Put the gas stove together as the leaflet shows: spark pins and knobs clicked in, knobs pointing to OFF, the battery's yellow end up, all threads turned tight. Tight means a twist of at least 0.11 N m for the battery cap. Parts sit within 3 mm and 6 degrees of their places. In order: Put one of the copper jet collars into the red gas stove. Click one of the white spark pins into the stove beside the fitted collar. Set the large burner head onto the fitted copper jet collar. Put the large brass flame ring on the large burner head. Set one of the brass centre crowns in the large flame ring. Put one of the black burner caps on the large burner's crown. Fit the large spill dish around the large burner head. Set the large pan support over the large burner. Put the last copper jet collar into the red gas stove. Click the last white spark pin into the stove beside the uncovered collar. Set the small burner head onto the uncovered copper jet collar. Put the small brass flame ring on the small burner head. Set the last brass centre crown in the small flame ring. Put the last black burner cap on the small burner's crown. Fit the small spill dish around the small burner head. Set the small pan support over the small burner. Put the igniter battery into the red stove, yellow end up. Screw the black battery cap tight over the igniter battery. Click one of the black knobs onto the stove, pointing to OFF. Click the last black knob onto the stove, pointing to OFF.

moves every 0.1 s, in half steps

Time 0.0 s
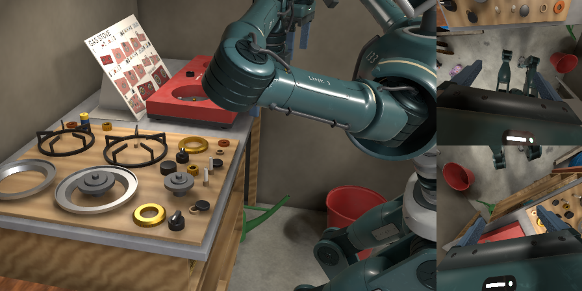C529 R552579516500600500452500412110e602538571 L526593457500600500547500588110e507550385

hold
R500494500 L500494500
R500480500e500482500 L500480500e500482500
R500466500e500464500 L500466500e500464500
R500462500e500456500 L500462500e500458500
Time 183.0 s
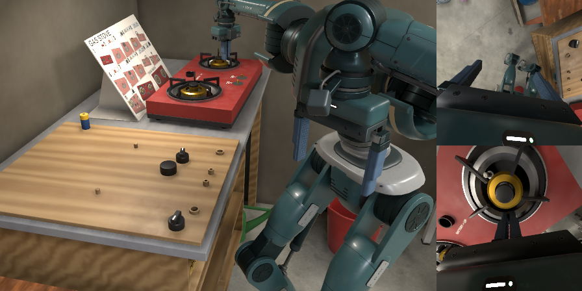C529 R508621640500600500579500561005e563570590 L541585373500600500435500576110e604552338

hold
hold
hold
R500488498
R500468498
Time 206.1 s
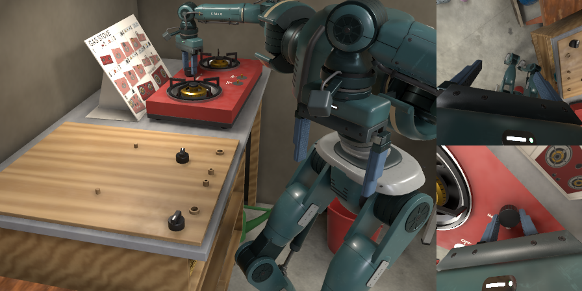C529 R474626615500600500446500584042e545569592 L541585373500600500435500576110e605552338

R498506500500612500500e498504500
R498506500500614502500
R498504500502612502500e502506500
R498504500500612500500
R498504500500614500500e498504500
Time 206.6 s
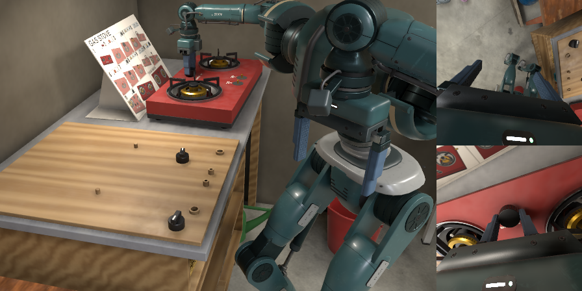C529 R474626615500600499543501590042e545570592 L541585373500600500435500576110e604552338

R498504500502614500500
R498504500500612500500e498504500
R498504500500612500500
R498504500502614500500e500506498
R498504500502614500500 Le500496500
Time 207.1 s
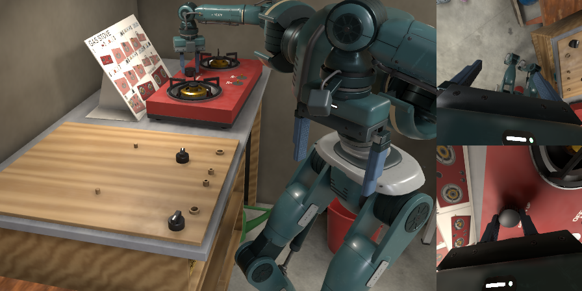C529 R474626615500600500600500510042e545571592 L541584373500600500435500576110e605552338

R498504500500614500500e496504501
R498504500500612500500
R498504500500612500500e500494500
R498504500500612500500
R498504500500612500500e498504500
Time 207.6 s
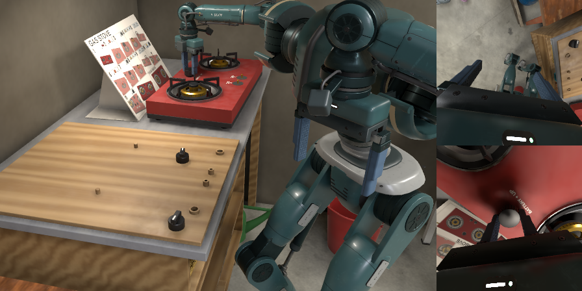C529 R474626615500600500561500421042e545571592 L541585373500600500435500576110e604552338

R498504500500610500500
R498502500500594500500e498506500
R498502500500574500500
R498502500500542500500
R498502500500516500500
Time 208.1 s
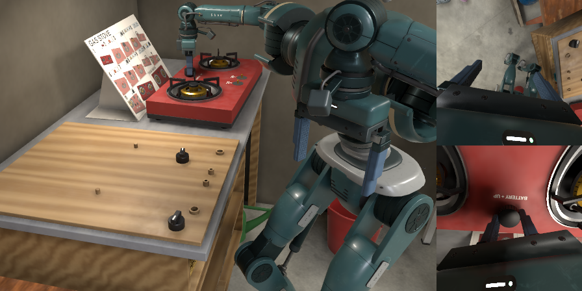C529 R474626615500600500501500400042e545571592 L541584373500600500435500576110e604553338

hold
hold
R498502500500498500510
hold
hold
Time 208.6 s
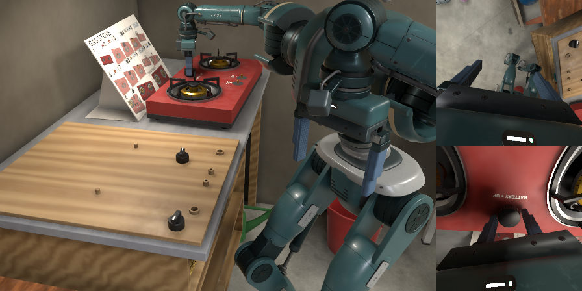C529 R473627615500600500501500400052e545571592 L541585373500600500435500576110e604553338

hold
R500500500500498500500
R500500500500486500500
R500500500500466500500
R500500500500432500500
R500500500500404500500e500500500
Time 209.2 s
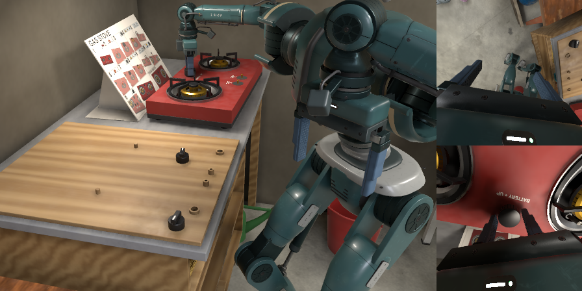C529 R473627615500600500519500402052e545570592 L541585373500600500435500576110e604553338

R500500500500390500500
R500500500500386500500e500502500
R502500500500386500500
R502500500500388500500e504504499
R500500500500386500500
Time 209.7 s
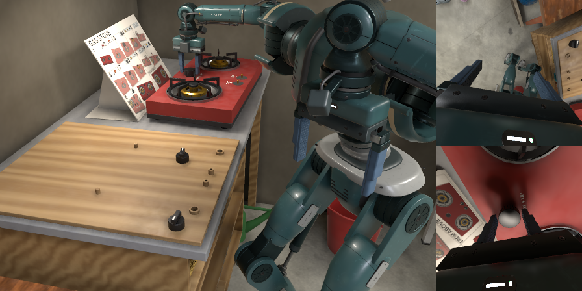C529 R474627615500600500593500463052e545571592 L541584373500600500435500576110e604553338

R498500500500386500500
R500500500500388500500e498498500
R500500500500388500500
R500502500500386500500e500502500
R500500500500386500500
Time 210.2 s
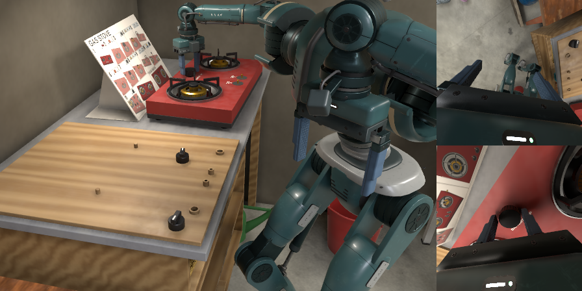C529 R474627615500600500573500568052e545570592 L541585373500600500435500576110e604553338

R500500500500386500500e498500500
R500500502500386500500
R500500500500386500500e498500500
R500500500500386500500
R500500500500386500500e498502500
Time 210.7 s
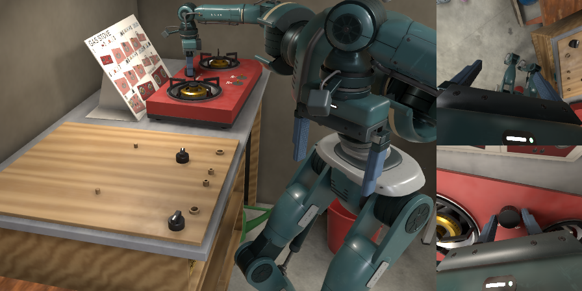C529 R473627615500600500478500598052e545570592 L541585373500600500435500576110e604553338

R500500500500388500500
R500500500500388500500e498502500
R500500500500386500500
R500500500500386500500e498500500
R500500500500386500500
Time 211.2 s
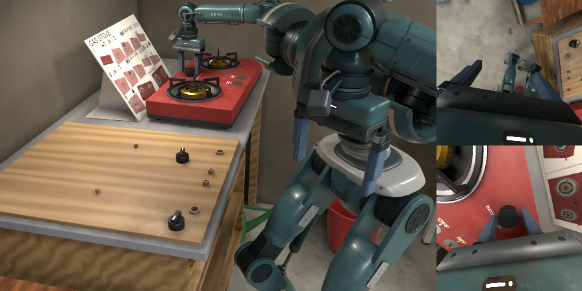C529 R473627615500600500405500531052e545569592 L541585373500600500435500576110e604553338

R500500500500386500500e500502498
R502500500500388498500
R502500500500388498500e498500500
R500500500500390500500
R498500500500404500500e500506498
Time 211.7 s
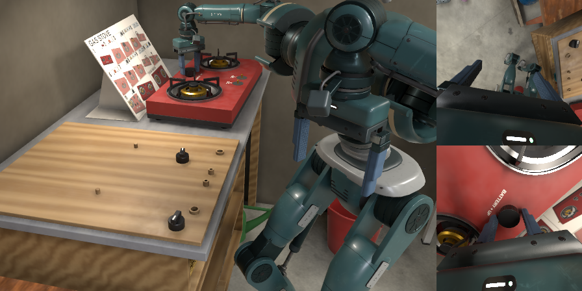C529 R474627615500600500424500435052e545569592 L541585373500600500435500576110e604553338

R500500500500426500500
R500502500500458500500
hold
R500500500
hold
R500500500500500500495
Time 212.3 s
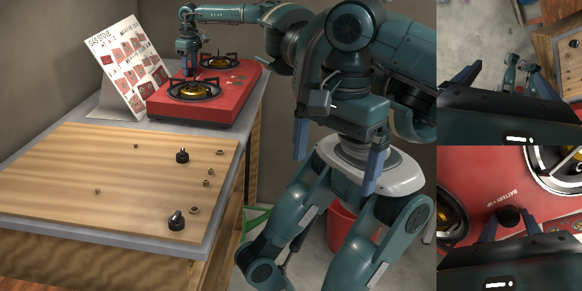C529 R474627615500600500451500413052e545570592 L541585373500600500435500576110e604553338

hold
hold
R500500500500500500495
hold
R500500500500500500495
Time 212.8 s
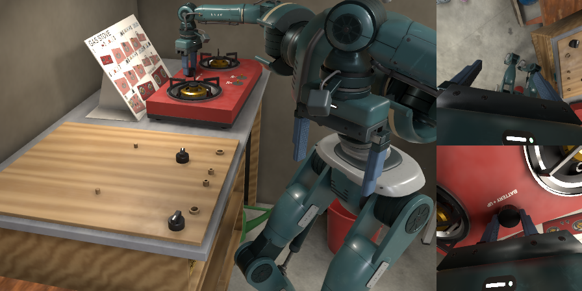C529 R474627615500600500451500413043e545570592 L541585373500600500435500576110e604553338

hold
hold
R500500500500504500500
R500502500500516500500
R500502500500534500500
R500502500500566500500e500500500
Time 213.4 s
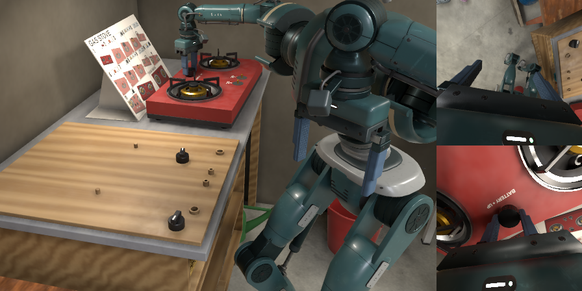C529 R474627615500600500444500417042e545569592 L541585373500600500435500576110e604553338

R500502498500596500500
R500502498500612500500e500506500 Le500498500
R500502498500614500500
R500502498500612502500e502506500
R498502498500612502500
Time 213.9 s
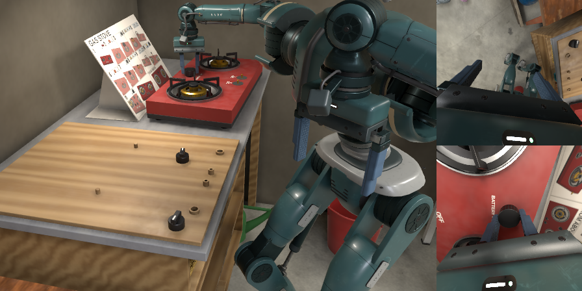C529 R474627615500600500400500502042e545570592 L541584373500600500435500576110e604553338

R498502498500614500500
R498502498500614502500e500502500
R498502498500614502500
R498502498500612502500e500506500
R496502499500612502500
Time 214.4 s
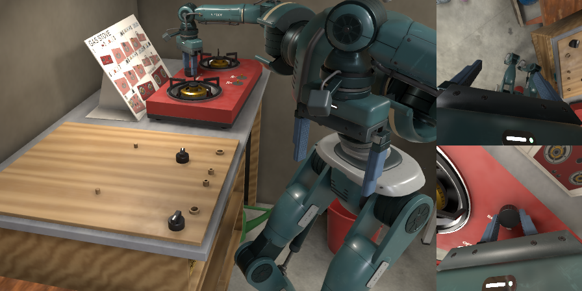C529 R474627615500600500451500587042e545570592 L541585373500600500435500576110e604553338

R496502499500614502500e500504500
R496502501500614502500
R496502501502614502500e498502500
R496502501502614502500
R496500501502612502500e498504500
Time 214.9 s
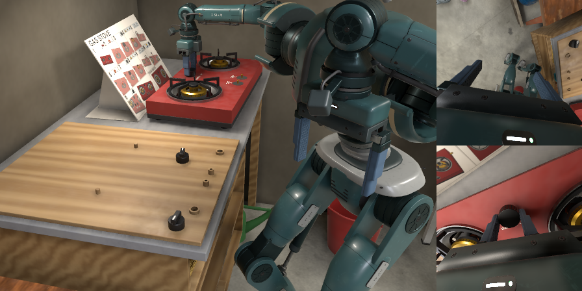C529 R474627615500600500550500587042e545570592 L541584373500600500435500576110e604553338

R496500501502612502500
R496500503502614500500e496502501
R496500503500614500500
R496500503500614502500e498506500 Le500502498
R496500503502614502500
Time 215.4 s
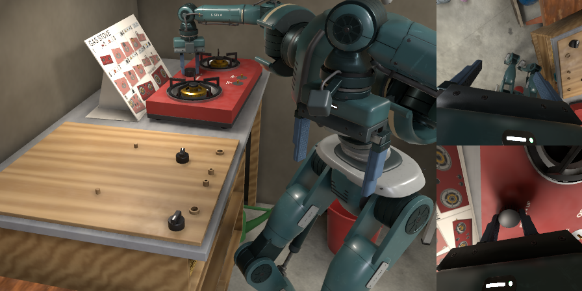C529 R474627615500600499600500502042e545570592 L541584373500600500435500576110e604553338

R498500502502614500500e498502500
R498500502502614500500 Le502496502
R498500502500614502500e500506500
R498500502500614502500
R498500502500610500500e498502500
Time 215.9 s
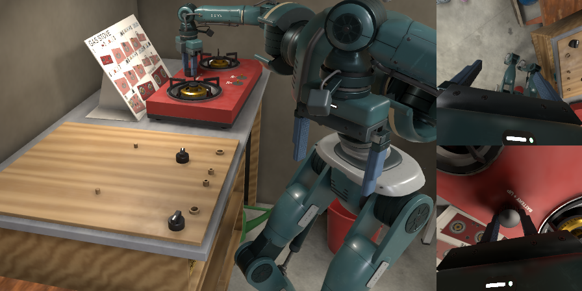C529 R474627615500600500561500421042e545571592 L541584373500600500435500576110e604553338

R500500502502594500500
R500500502502574500500e502506500 Le498502498
R500500500500544500500
hold
hold
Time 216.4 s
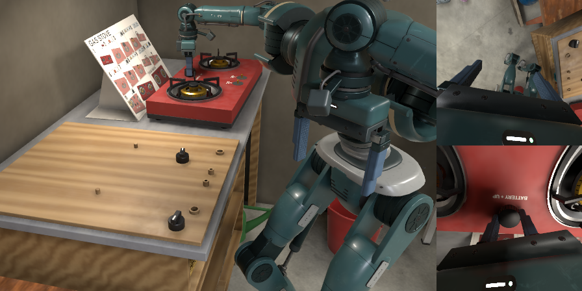C529 R474627615500600500500500400042e545571592 L541585373500600500435500576110e604553338

hold
R500498500502500500510
hold
hold
hold
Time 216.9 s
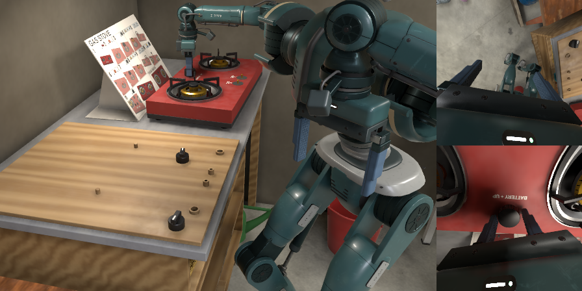C529 R474627615500600500500500400052e545571592 L541585373500600500435500576110e604553338

R500502502500496500500
R500502500500484500500
R500500500500466500500
R500500500500434500500
R500500500498406500500e500502500
